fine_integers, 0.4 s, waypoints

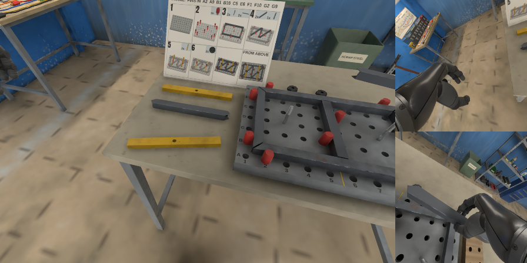R 551 -570 163, 0 0 -100, 86 -50 0, 19, tips 15 29 124, 24 63 125, 7 63 126, -10 43 56, -22 41 51. L 463 388 234, 0 0 -100, -96 -29 0, 40, tips 15 -19 125, 24 -74 125, 6 -74 126, -10 -40 66, -22 -39 59. Base. Head 0 41. Camera 141 -1 441, 67 0 -74, 0 -100 0
55146,-56952,16268,-27213,-15656,38,1936,1512,2871,12441,2422,6306,12526,665,6308,12573,-1002,4306,5588,-2183,4146,5112,46292,38821,23372,-25179,18727,32,4004,1460,-1934,12455,2399,-7439,12521,590,-7438,12569,-1020,-3996,6602,-2176,-3889,5926,0,0,0,-1,7090

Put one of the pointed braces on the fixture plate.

52052,-52928,16056,-22464,-22017,26,442,1744,5331,11625,2187,5141,12136,577,5093,12062,-994,4265,5584,-2143,4137,5130,46299,38843,23361,-25181,18725,25,3983,1470,-1910,12457,2397,-7444,12518,588,-7456,12574,-1030,-4021,6555,-2149,-3886,5923,5,5,-3,22,7089
